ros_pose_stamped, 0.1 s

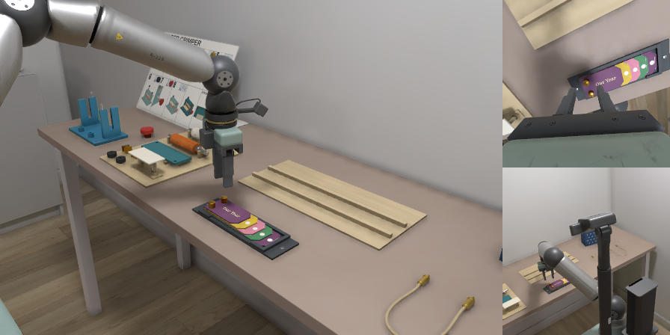R 603 44 882, 0 0 -100, -30 -96 0, 41. Base. Camera 41 -652 1315, 62 67 -42, 73 -68 0
pose: {position: {x: 0.6034, y: 0.0438, z: 0.8817}, orientation: {x: 0.989, y: -0.150, z: 0.000, w: 0.002}}
gripper: {position: 0.0405}
base: {forward: 0.0000, left: 0.0000, turn_left: 0.000}

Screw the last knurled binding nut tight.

pose: {position: {x: 0.6034, y: 0.0438, z: 0.8997}, orientation: {x: 0.989, y: -0.149, z: -0.001, w: 0.002}}
base: {forward: -0.0002, left: 0.0000, turn_left: 0.000}
